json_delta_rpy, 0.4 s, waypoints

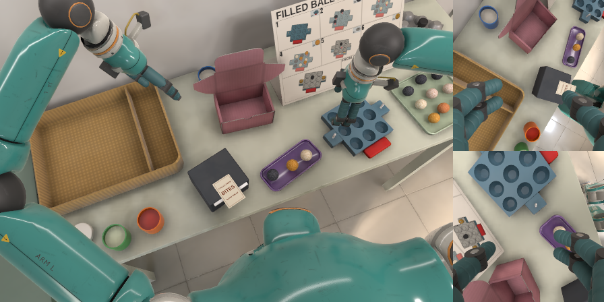R 419 -216 177, 9 2 -100, -95 31 -8, 68, tips 0 -48 146, 12 37 147, -12 37 147. L 483 184 317, 1 -34 -94, -78 -59 20, 70, tips 0 48 146, 12 -38 147, -12 -38 147. Base. Camera 62 112 885, 40 -5 -92, -22 -97 -4

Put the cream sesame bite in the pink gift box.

{"right": {"position": {"x": -39.1, "y": 58.6, "z": -65.0}, "rotation": {"roll": -2.7, "pitch": -2.0, "yaw": 30.2}, "grip": 0.34, "thumb": {"thumb_x": 0.0, "thumb_y": 17.0, "thumb_z": 0.0}, "index": {"index_x": 0.0, "index_y": -10.2, "index_z": 0.1}, "middle": {"middle_x": 0.0, "middle_y": -10.2, "middle_z": 0.1}}, "left": {"position": {"x": 0.0, "y": 15.5, "z": -4.2}, "rotation": {"roll": -7.0, "pitch": -12.6, "yaw": -22.5}, "grip": 0.31, "thumb": {"thumb_x": 0.0, "thumb_y": -15.5, "thumb_z": 0.0}, "index": {"index_x": 0.0, "index_y": 15.6, "index_z": 0.0}, "middle": {"middle_x": 0.0, "middle_y": 15.6, "middle_z": 0.0}}}
